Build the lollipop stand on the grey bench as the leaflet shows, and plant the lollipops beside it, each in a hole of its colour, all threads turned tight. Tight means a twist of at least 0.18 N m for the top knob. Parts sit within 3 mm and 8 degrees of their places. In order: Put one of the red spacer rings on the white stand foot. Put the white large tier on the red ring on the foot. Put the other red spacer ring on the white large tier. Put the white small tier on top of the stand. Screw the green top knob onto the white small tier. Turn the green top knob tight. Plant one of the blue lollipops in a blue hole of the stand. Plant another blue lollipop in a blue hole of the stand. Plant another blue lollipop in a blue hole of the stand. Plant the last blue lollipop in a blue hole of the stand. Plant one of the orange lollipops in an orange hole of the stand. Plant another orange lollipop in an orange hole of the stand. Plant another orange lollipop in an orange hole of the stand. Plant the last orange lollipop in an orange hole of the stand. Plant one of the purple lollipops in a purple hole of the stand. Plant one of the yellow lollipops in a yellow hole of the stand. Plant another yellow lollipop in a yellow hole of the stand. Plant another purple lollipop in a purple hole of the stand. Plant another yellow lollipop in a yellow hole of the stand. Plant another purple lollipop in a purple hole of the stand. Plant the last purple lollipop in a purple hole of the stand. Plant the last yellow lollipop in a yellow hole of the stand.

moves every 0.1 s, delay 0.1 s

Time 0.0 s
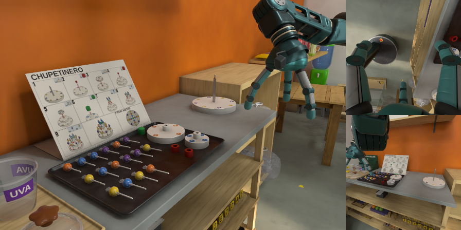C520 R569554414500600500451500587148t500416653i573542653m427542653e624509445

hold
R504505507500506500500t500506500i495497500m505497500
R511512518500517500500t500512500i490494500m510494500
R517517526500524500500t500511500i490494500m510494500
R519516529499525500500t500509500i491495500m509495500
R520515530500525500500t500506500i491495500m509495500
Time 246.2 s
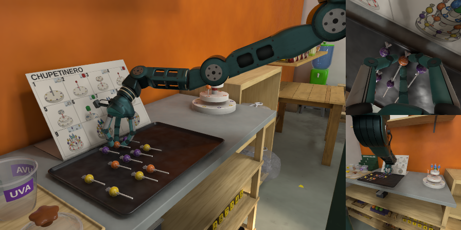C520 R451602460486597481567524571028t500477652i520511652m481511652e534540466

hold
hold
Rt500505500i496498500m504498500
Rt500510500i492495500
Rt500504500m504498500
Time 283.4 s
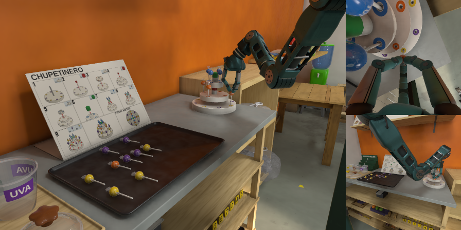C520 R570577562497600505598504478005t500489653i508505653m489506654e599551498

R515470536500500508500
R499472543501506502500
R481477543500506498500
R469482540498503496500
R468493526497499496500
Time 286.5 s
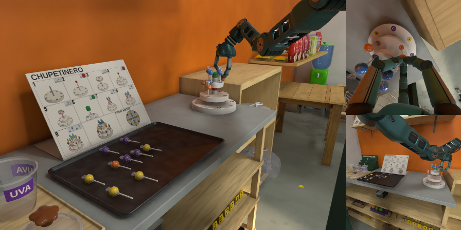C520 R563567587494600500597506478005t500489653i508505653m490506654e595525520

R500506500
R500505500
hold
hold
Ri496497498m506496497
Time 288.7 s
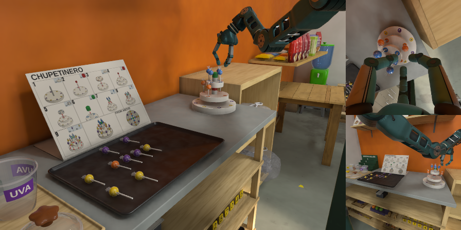C520 R561550586486599504598514486028t500477653i520511653m481511653e596521522

R466489460500491502500
R465497458499491501500
R466502458499492501500
R468505457499492501500
R468508457498492500500
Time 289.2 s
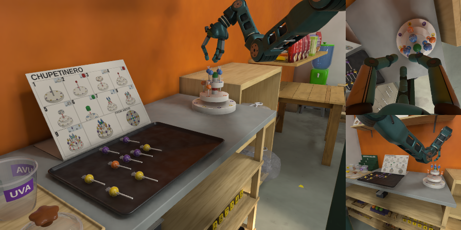C520 R543544565481598502598518502029t500477653i520511653m481511653e587530514

R468509457498492500500
R469510457498492500500
R470511456498492500500
R471511456498493500500
R471511456498493500500
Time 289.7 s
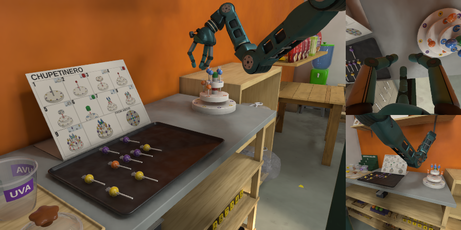C520 R527549542482598497597519516029t500477653i520511653m481511653e578540503

R471511457498492500500
R471512456498492500500
R472513456498492500500
R472513456498492500500
R472512456498493500500
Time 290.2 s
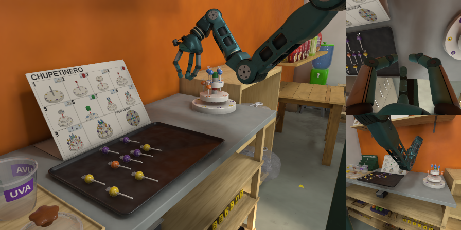C520 R511555518483598492594519529029t500477653i520511653m481511653e570546490

R472512456498493500500
R472512455498493500500
R472513455498493500500
R472512456498493500500
R473512456498493501500
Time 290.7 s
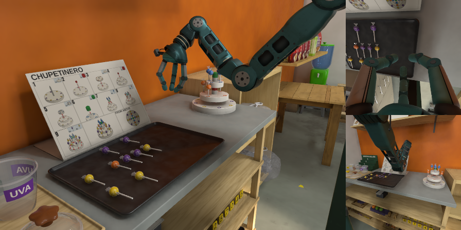C520 R496562493485598487589519541029t500477653i520511653m481511653e563549478

R473512456499493501500
R473513455499493501500
R473512454499493501500
R474512455500494501500
R474513455500494502500
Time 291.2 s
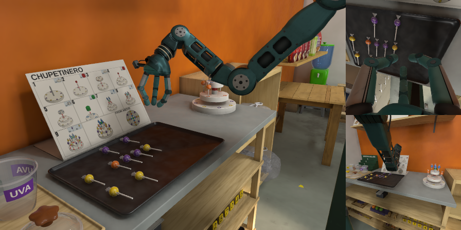C520 R481569469487598482583520552029t500477653i520511653m481511653e557548466

R474513455500493502500
R474513456500493502500
R475515456500494503500
R475516455500494503500
R477520457501493503500
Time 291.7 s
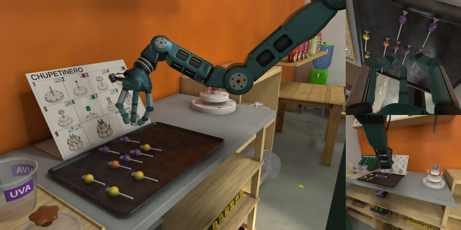C520 R467577444487597481576522561029t500477653i520511653m481511653e550545456

R479523461501492504500
R486523473501494503500
R494518489
R499512500
R500508502
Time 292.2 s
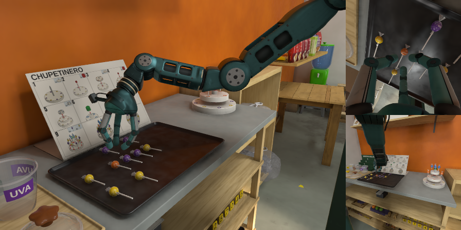C520 R458588427485597482568523570029t500477653i520511653m481511653e544540448

R500505501
hold
hold
hold
R499511498500499500500
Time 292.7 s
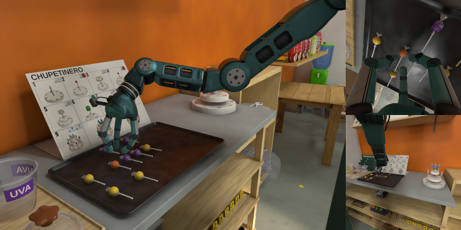C520 R458590428485597482568524569029t500477653i520511653m481511653e545541448

R497522495500498500500
R496524494
R496520496
R498514497
R499509498
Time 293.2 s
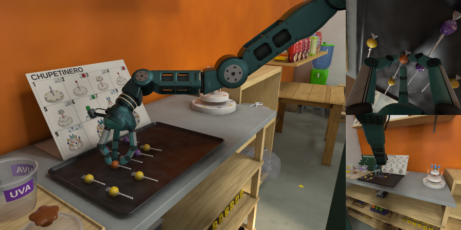C520 R456599426485597481567524571029t500477653i520511653m481511653e542537447

R500504499
hold
hold
Rt500503500i497498500m504498500
Rt500505500i495497500m506497500
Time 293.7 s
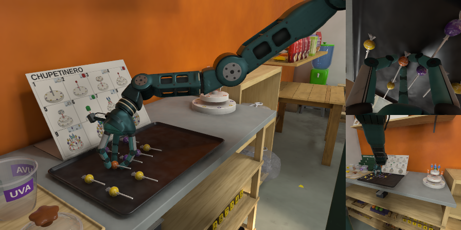C520 R456602425485597481567524571028t500477653i519511653m481511653e541537447

Rt500505500
R500500500t500505500i495497500m506497499
Rt500503499i497498499m504498498
Rt500506497i493496496m508495495
Rt500509495i489494493m512493493
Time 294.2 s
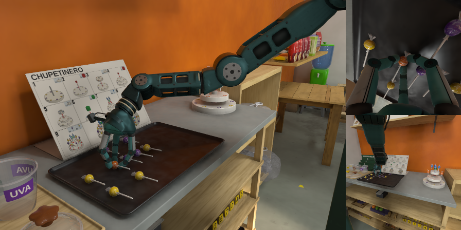C520 R456602425485597481567524571020t500481653i516509654m485509654e541536447

Ri488493493
Rt500509496
Ri489494494
hold
hold
R500482502500500501500
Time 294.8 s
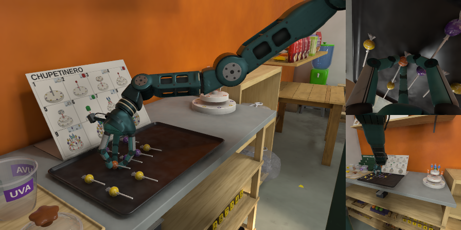C520 R456602425485597481567524571018t500482652i515509652m486508653e541536447

R503467505501499503500
R511469515504499507500
R520479525507500511500
R525484534508500513500
R529487539509500513500
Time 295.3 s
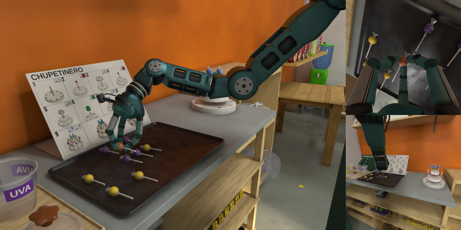C520 R461589433473595488563527573018t500482652i515509652m486508653e551547449

R530490543509500513500
R531493544509500512500
R531494544509501511500
R531494544509502510500
R531494544509502510500
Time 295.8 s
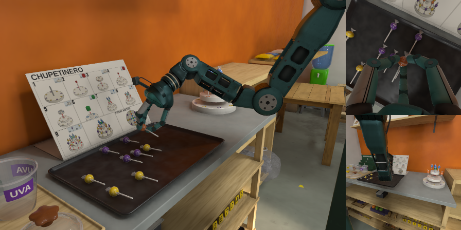C520 R477583456451587503557529577018t500482652i515509652m486508653e573561453

R531495544509502509500
R532495543509502509500
R532494543510503509500
R532494542510503509500
R532493541510504508500
